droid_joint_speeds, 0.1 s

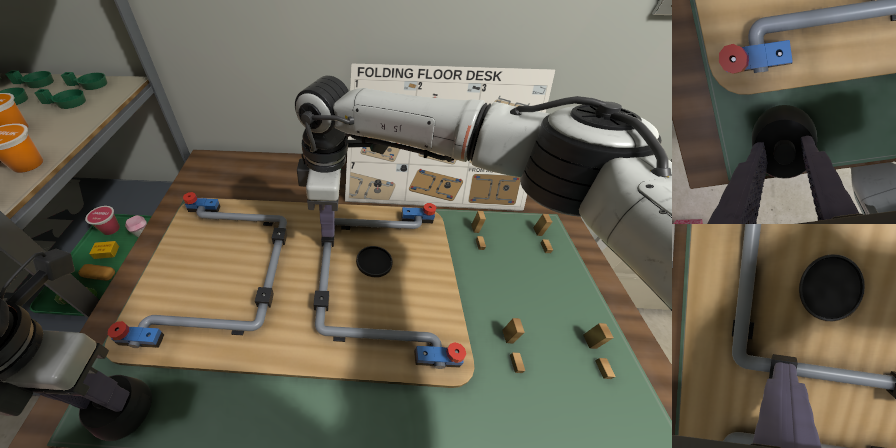R joints 83 10 -92 61 -95 84 -27, 559 -54 67, 0 0 -100, -98 20 0, 0. L joints 89 74 -106 136 -102 79 -129, 305 284 69, 0 0 -100, -20 -98 0, 37. Torso joints 373. Base. Camera 148 -11 540, 66 -10 -74, -14 -99 0

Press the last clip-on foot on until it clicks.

[-0.04, -0.02, -0.01, -0.04, -0.02, -0.04, -0.02, 1.00, 0.00, 0.00, 0.00, 0.00, 0.00, 0.00, 0.00, 0.71, 0.000, 0.000, 0.000, 0.00]
